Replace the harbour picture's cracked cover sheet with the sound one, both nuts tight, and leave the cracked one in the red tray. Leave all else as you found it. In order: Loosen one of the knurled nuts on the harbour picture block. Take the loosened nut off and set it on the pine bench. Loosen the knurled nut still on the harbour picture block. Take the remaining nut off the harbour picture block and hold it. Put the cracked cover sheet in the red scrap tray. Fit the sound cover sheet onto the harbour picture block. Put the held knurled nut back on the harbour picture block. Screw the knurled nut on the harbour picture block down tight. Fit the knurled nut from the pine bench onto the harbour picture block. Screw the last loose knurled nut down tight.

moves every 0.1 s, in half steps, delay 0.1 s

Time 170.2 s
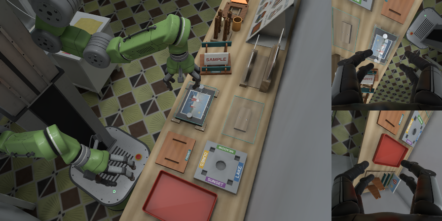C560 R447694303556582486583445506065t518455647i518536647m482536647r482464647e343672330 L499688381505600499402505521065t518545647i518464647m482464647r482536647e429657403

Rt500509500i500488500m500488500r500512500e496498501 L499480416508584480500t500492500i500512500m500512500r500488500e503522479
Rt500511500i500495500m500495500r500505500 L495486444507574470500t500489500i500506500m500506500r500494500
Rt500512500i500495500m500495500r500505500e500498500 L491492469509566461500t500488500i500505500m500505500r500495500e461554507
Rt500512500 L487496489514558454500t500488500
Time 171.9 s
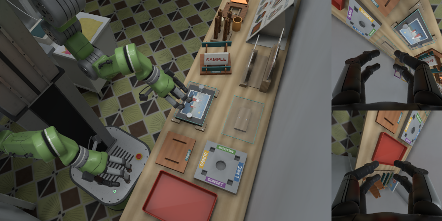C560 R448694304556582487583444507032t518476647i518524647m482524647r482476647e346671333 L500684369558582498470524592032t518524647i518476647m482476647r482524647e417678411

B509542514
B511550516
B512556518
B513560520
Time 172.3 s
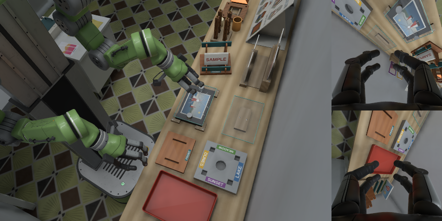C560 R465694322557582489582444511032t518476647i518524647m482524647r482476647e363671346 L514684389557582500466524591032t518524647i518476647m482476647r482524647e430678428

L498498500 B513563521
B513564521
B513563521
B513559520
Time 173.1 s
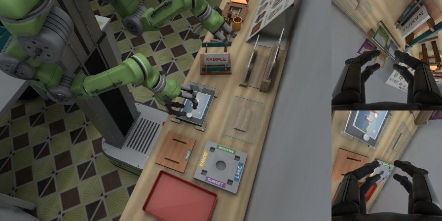C560 R505694370557582495581445520032t518476647i518524647m482524647r482476647e399671381 L546684442557582506456525586032t518524647i518476647m482476647r482524647e457678470

B505519507
B502508503
hold
hold
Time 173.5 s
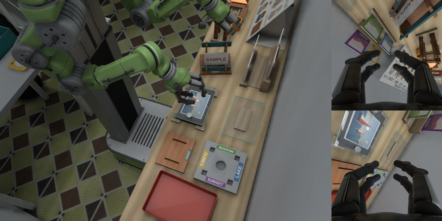C560 R510694377557582496581445521032t518476647i518524647m482524647r482476647e402671385 L550684450557582507454525585032t518524647i518476647m482476647r482524647e460678474

hold
hold
hold
hold
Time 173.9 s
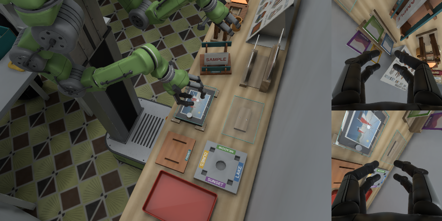C560 R510694376557582496580444521032t518476647i518524647m482524647r482476647e402671385 L549684449557582507454524586032t518524647i518476647m482476647r482524647e459678474

hold
hold
hold
R498502499 L498502499
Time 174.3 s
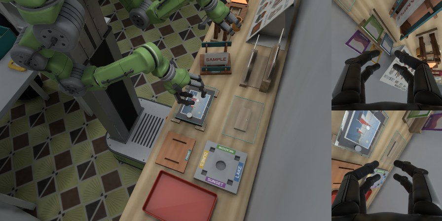C560 R510694376557582496581445521032t518476647i518524647m482524647r482476647e403671385 L550684449557582507454524586032t518524647i518476647m482476647r482524647e459678474

R498516500e500516500 L498516500e500516500
R500532502e500534500 L500532502e500534500
R500546502e500544500 L500546502e498544500
R500550500e498546500 L500552500e497546503
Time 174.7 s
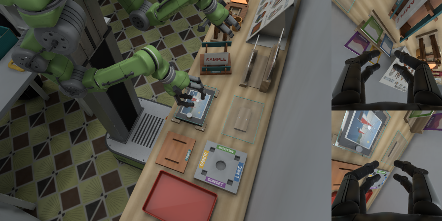C560 R510699376557582496580444521032t518476647i518524647m482524647r482476647e402677385 L550689449557582507454524586032t518524647i518476647m482476647r482524647e459684474

R498552500e498546500 L498552500e497548503
R498542500e500546500 L498540500e502546500
R498524500e502536500 L498524500e505534497
hold
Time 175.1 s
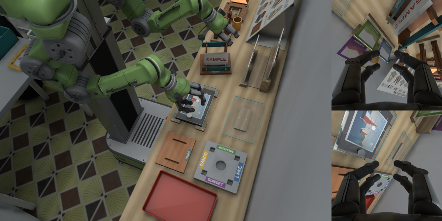C560 R510709376557582496581444521032t518476647i518524647m482524647r482476647e402686385 L550699449557582507454524586032t518524647i518476647m482476647r482524647e459693474

hold
L498498500
hold
hold
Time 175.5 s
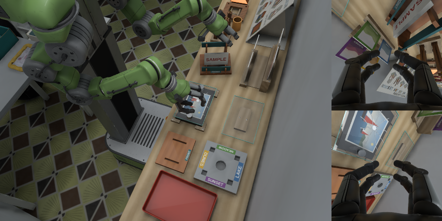C560 R510709376557582496580444521032t518476647i518524647m482524647r482476647e403686385 L550699449557582507454524586032t518524647i518476647m482476647r482524647e459693474

R496504499503504503500
R494508499506510509500e516504498
R492514500510518518500e534512496
R489520498513526528500e548514495
R485526497516534535500e558504495
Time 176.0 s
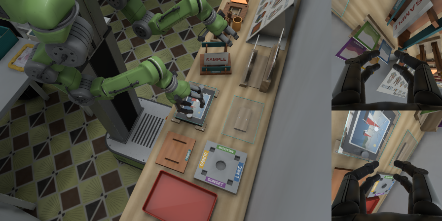C560 R508712376549587496587451510032t518476647i518524647m482524647r482476647e409688384 L549699449557582507454524586032t518524647i518476647m482476647r482524647e460694474

R483530496517542539500
R483534496514546542500
R483534496510546543500e558470495 Le500502500
R483530498507540539500
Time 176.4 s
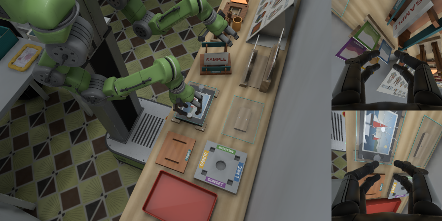C560 R504719375521598495595478478032t518476647i518524647m482524647r482476647e421685383 L550699449557582507454524586032t518524647i518476647m482476647r482524647e460694474

R485526497503534532500
R489518498501526522500
R492510500499516513500
R494504501499506506500
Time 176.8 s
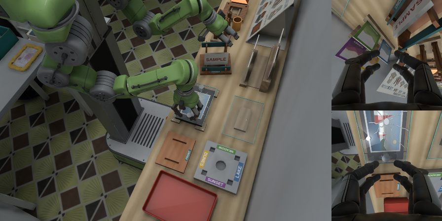C560 R501724374499600495590499456032t518476647i518524647m482524647r482476647e428681383 L550699449557582507454524586032t518524647i518476647m482476647r482524647e460694474

R496500501500502502500
hold
hold
hold
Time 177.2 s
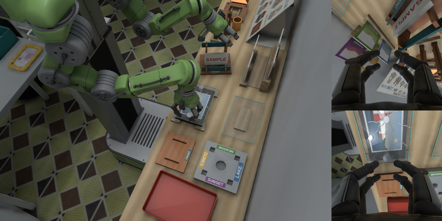C560 R501724374497600495589500455032t518476647i518524647m482524647r482476647e428681383 L550699449557582507454524586032t518524647i518476647m482476647r482524647e460694474

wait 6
R498508500
R498518499
R498532499
R498540499
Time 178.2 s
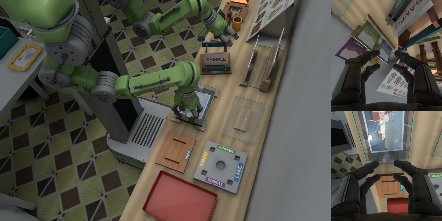C560 R501728374497600495589500455032t518476647i518524647m482524647r482476647e428683383 L550699449557582507454524586032t518524647i518476647m482476647r482524647e460694474

R498538500
R498528500
R498518500
R498510500
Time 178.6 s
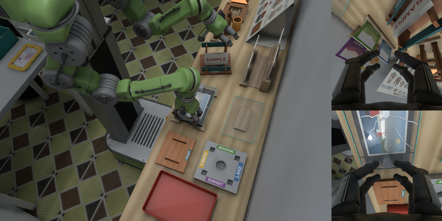C560 R501734374497600495589500455032t518476647i518524647m482524647r482476647e427687383 L550699449557582507454524586032t518524647i518476647m482476647r482524647e460694474

R498504500
hold
hold
R498500500t500505500i500496500m500495500r500506500
R498498500
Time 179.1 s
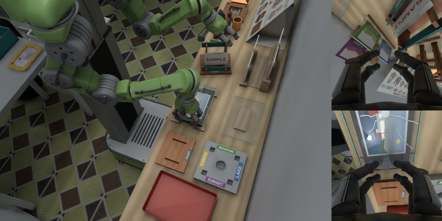C560 R501734374498600495589500455030t518477647i518523646m482523647r482477647e427687383 L550699449557582507454524586032t518524647i518476647m482476647r482524647e460694474

Rt500505500i500495500m500494500r500506500
Rt500504500i500495500m500496500r500504500
R496498501t500510497i500486496m500486495r500514495
Rt500519491i500473487m500473486r500527486
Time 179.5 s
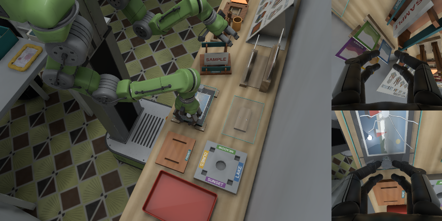C560 R501734374498600495589500455021t518482647i518519647m482515646r482486646e427687383 L550699449557582507454524586032t518524647i518476647m482476647r482524647e460694474

R498498500t500522489i500468483m500472484r500528484
R500498500500490500500t500516493i500474488m500487493r500514493
R506496499500450500500t500512495i500481492m500493497r500507497
R512496497500406500500t500505498i500490496m500502501r500498501
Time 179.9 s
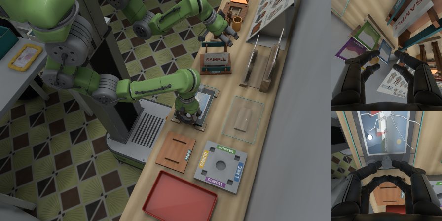C560 R501735374498600495595500468019t519483646i518518646m482506642r482495642e427686383 L550699449557582507454524586032t518524647i518476647m482476647r482524647e460694474

R516496498500384500500t500504499i500492497m500503502r500497502
R517498502502378500500t500506498i500490497m500501501r500499501
R514498507502376500500t500508497i500487495m500497499r500503499
R513498511500378498500t500510496i500486494m500495498r500505497
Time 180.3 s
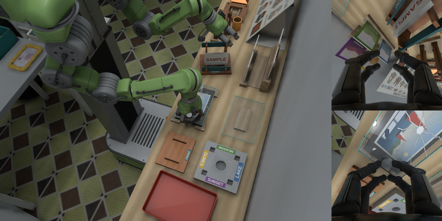C560 R505734374502600496586500552020t519482646i518519646m482508643r482493643e428684383 L550699449557582507454524586032t518524647i518476647m482476647r482524647e460694474

R509498514500378498500i500484494m500495498r500505497
R506498517500378500500t500513496i500481493m500492497r500508497
R502498518500378500500t500512496r500507498
R498498519502378500500i500482494m500494498
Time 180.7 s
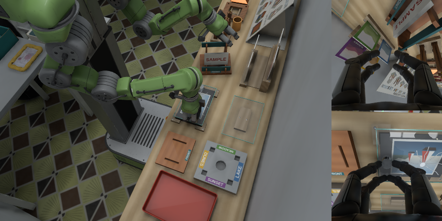C560 R507734377505600499514500599019t519483646i518518646m482506643r482494643e428681383 L550699449557582507454524586032t518524647i518476647m482476647r482524647e460694474

R494498518502378500500t500509497i500485495m500496499r500504499
R490498517500378500500t500507498i500488496m500499500r500501500
R487498515500378500500t500505498i500491497m500502501r500498501e498500500
R484498512500378500500t500504499i500493498m500504501r500496501e498506500 Le500500500
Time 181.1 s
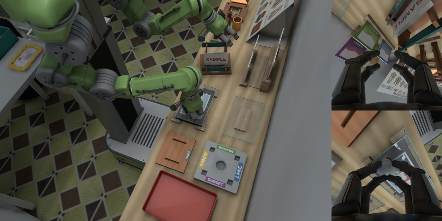C560 R506734381504600504432500574020t518482647i518518647m482507644r482493644e427679383 L550699449557582507454524586032t518524647i518476647m482476647r482524647e460694474

R481498508500378500500i500495498m500505501r500495501e496504501
R481498505500378500500t500503499i500496499r500495502e496500501
R480500503500378500500m500504501e496496501
R479500499500378500500t500504498i500494498m500501500r500499500e496498501
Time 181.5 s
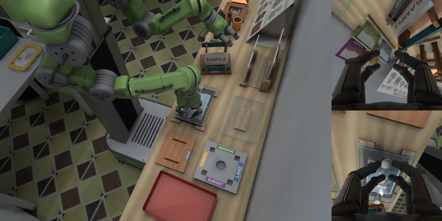C560 R503734383500600505400500494021t519482647i518519647m482512645r482488646e426680383 L550699449557582507454524586032t518524647i518476647m482476647r482524647e460693474

R480498494500376500500t500505498i500492498m500498500r500503499e496500501
R483498490500378500500t500507498i500490497m500495499r500505498e496502501
R487498487500378500500t500510497i500487495m500492497r500508497e498498500
R488498484500378500500i500486495m500493497e498498500
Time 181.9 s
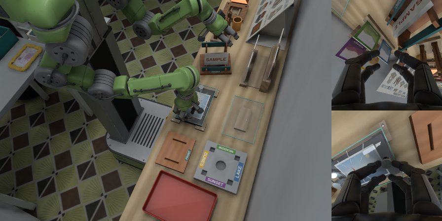C560 R499734381496600503442500419020t519482647i518518647m482508644r482493644e425680383 L550699449557582507454524586032t518524647i518476647m482476647r482524647e460693474

R492498483500378500500t500508497i500489496m500498499r500502499e498494500 Le500502500
R496500484500384500500t500505498i500493497m500501500r500499500e500496500
R500498490500424500500t500502499i500498499
R499498494500466500500t500499500i500500501
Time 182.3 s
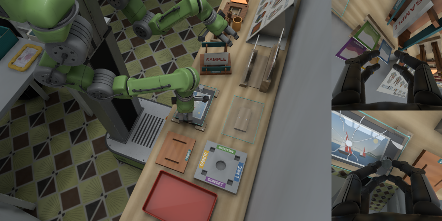C560 R498734377495600500514500401021t519482647i518519647m482508643r482493643e425679383 L550699449557582507454524586032t518524647i518476647m482476647r482524647e460694474

Rt500499500i500501500m500501500r500499500
Rt500498500i500501500m500502500r500498500
Rt500498500i500502499m500503500r500497500
Rt500495500i500505500m500508501r500492501
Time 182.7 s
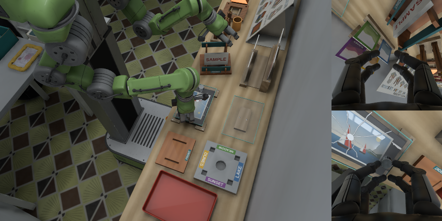C560 R498734377494600499518500402025t519479647i518521647m482510643r482491643e425679383 L550699449557582507454524586032t518524647i518476647m482476647r482524647e460694474

Rt500496500i500505500m500511502r500488502
Rt500498500i500502500m500510503r500489503
R499500506500530498500m500507502r500492502
R499500513500578498500m500504501r500495501
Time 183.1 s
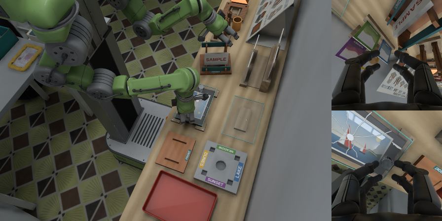C560 R498734378495600500510500400033t519476647i518524647m482521646r482479646e425679383 L550699449557582507454524586032t518524647i518476647m482476647r482524647e460694474

R502498516500612500500m500503501
R504498518500622500500
R508500517500622500500
R511500514500622500500
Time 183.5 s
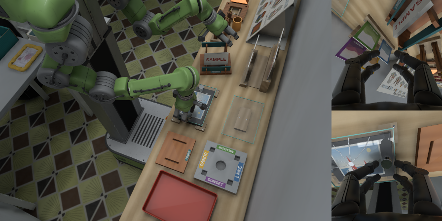C560 R499734381497600503432500426032t519476647i518524647m482524647r482477646e426684383 L550699449557582507454524586032t518524647i518476647m482476647r482524647e460694474

R514498509500624500500
R516498507500624500500
R515500503500622500500
R516500498500622500500
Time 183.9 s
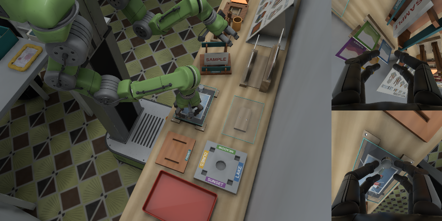C560 R503734383500600505400500507032t519476647i518524647m482524647r482476646e428690383 L550699449557582507454524586032t518524647i518476647m482476647r482524647e460694474

R515500494500622500500
R514498491502622500500
R511498487500622500500
R509498486500622500500
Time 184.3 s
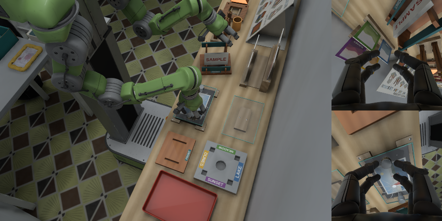C560 R506734380504600503443500582032t519476647i518524647m482524647r482476646e430694383 L550699449557582507454524586032t518524647i518476647m482476647r482524647e460694474

R505498485500622500500
R500498484500622500500
R496500482500624500500
R492500483500624500500
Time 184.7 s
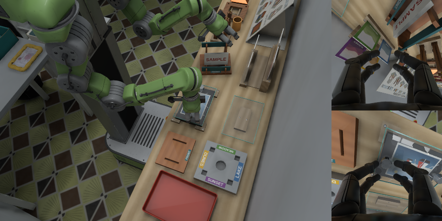C560 R507734377505600499528500596032t519476647i518524647m482524647r482476646e432698383 L550699449557582507454524586032t518524647i518476647m482476647r482524647e460694474

R488498484500622500500e498504500 Le500502500
R485498487500622500500
R484500491500622500500
R482500494500622500500t500501500i500499500m500499500
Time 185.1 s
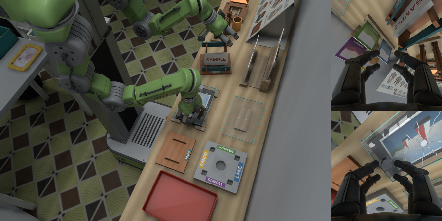C560 R504734374503600496592499538032t519476647i518524647m482524647r482476646e431699382 L550699449557582507454524586032t518524647i518476647m482476647r482524647e460694474

R481500498500622500500t500506500i500495500m500494500r500504501
R480498503500622500500i500495500r500504500
R484500504500590502500t500506500i500495500m500494500r500505500
R492500502500542502500t500502499i500498499m500498499r500502499
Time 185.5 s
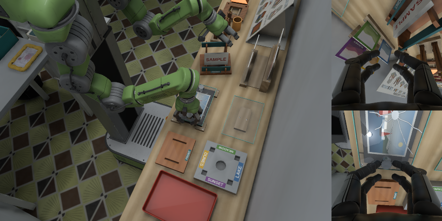C560 R501734374498600495591500459023t519481647i518520647m482518647r482480647e430698383 L550699449557582507454524586032t518524647i518476647m482476647r482524647e460694474

R498500500500510500500t500508497i500489496m500489496r500511496
Rt500515494i500479491m500480491r500520492
Rt500520491i500472487m500475487r500525488
R502498500500470500500i500474488m500483491r500517492e496488501 Le500502500
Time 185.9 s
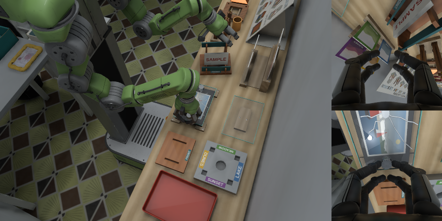C560 R501734374498600496589500455019t519483646i518518646m482505641r482493642e430698383 L550699449557582507454524586032t518524647i518476647m482476647r482524647e460694474

R510498498500422500500t500518493i500476490m500488495r500512495
R514496499500388498500t500516494i500478492m500491497r500509497
R515496503500378498500t500514494i500480492m500493497r500507497
R516498507500378500500t500512495i500482493m500495498r500505498
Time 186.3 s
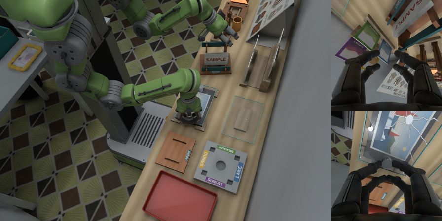C560 R504734374501600495597500523019t519484646i518518646m482505642r482493642e430696383 L550699449557582507454524586032t518524647i518476647m482476647r482524647e460694474

R514498509500378500500t500509497i500486495m500499500r500502500
R511498514500378500500t500508498i500489497m500501501r500499501
R508498517500378500500t500506498i500491497m500503501r500498501
R506498517500380500500t500506498i500493498m500504501r500496501
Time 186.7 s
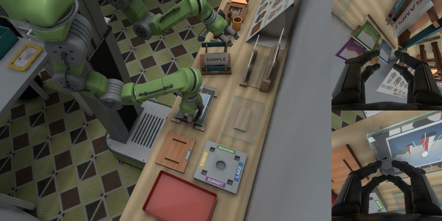C560 R507734376505600497544500590020t519482647i518518647m482507643r482492644e430693383 L550699449557582507454524586032t518524647i518476647m482476647r482524647e460694474

R500498518500378500500t500505498i500495498m500505501r500495501
R496498517500378500500t500504499i500496499m500505502r500495502
R494498518502378500500
R490498517502378500500t500506498i500492498m500499500r500501500
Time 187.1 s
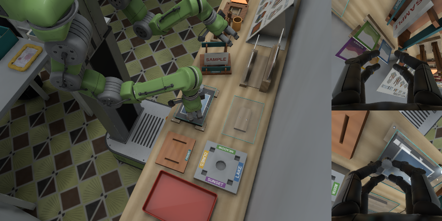C560 R507734380505600502458500591021t519482647i518519647m482512645r482486645e430691383 L550699449557582507454524586032t518524647i518476647m482476647r482524647e460694474

R487500513500378500500
R484500510500378498500i500493498r500501499
R481498506500378500500t499504498i500494498m500501500r500499500
R480498503500378500500i500495498
